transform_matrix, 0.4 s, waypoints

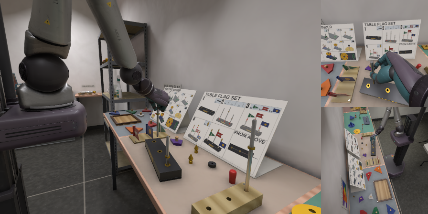R 456 -10 212, 26 57 -78, 91 -42 0, 0, tips 15 37 124, 17 57 125, 7 45 62, -10 43 56, -22 42 51. Base. Camera 63 -586 353, 57 80 -19, 82 -58 0
matrix: 0.327 0.907 0.264 0.456 0.708 -0.420 0.568 -0.010 0.626 0.001 -0.780 0.212; gripper: 0.000; thumb: 0.015 0.037 0.124; index: 0.017 0.057 0.125; middle: 0.007 0.045 0.062; ring: -0.010 0.043 0.056; little: -0.022 0.042 0.051
base: 0.000 0.000 0.000

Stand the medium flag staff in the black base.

matrix: 0.252 0.946 0.203 0.461 0.738 -0.323 0.592 0.028 0.626 0.000 -0.780 0.182; thumb: 0.016 0.049 0.120; index: 0.018 0.045 0.121; ring: -0.010 0.044 0.055
